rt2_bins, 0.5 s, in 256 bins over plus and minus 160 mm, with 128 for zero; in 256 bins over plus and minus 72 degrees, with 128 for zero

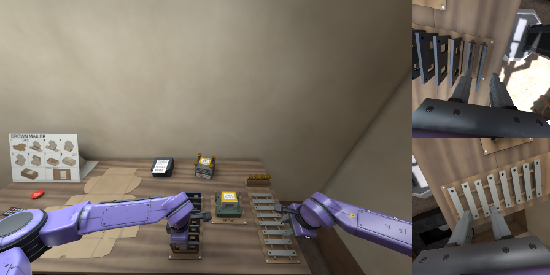R 347 -366 965, 21 5 -98, 94 -27 19, 36. L 375 31 961, 0 0 -100, -99 17 0, 36. Base. Camera 138 -14 1565, 82 -13 -56, -16 -99 0

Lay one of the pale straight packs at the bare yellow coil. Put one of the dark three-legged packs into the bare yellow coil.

0 105 122 107 125 139 133 156 128 128 128 128 128 128 158 128 128 128
